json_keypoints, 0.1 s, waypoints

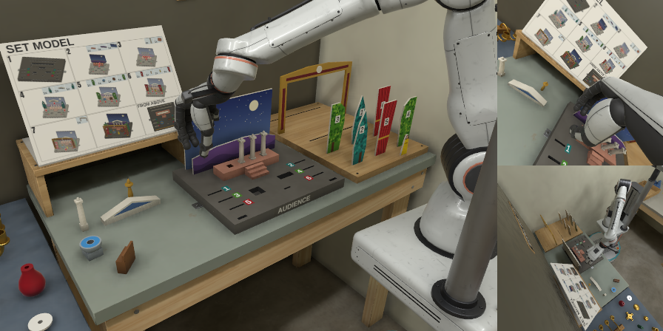R 543 390 970, 9 -4 -100, 98 17 8, 35, tips 21 38 177, 34 94 178, 9 94 178, -14 57 94, -30 55 85. Base. Camera -344 761 1436, 76 -44 -48, -50 -86 1
{"arm": {"points": [532.4, 394.9, 1089.6, 516.3, 385.4, 968.0, 569.9, 394.5, 972.4], "thumb": [21.4, 38.4, 176.6], "index": [33.9, 94.2, 178.3], "middle": [8.6, 94.2, 178.3], "ring": [-14.0, 57.1, 94.1], "little": [-30.3, 55.3, 84.6]}, "base": [0.0, 0.0, 0.000]}

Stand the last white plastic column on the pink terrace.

{"arm": {"points": [539.0, 569.4, 1080.4, 529.8, 545.8, 960.0, 576.7, 573.4, 963.4], "thumb": [21.5, 38.7, 176.6], "index": [33.7, 94.0, 178.2], "middle": [8.6, 93.9, 178.3], "ring": [-14.1, 57.2, 93.5], "little": [-30.0, 55.3, 84.8]}, "base": [-0.2, 0.1, 0.000]}
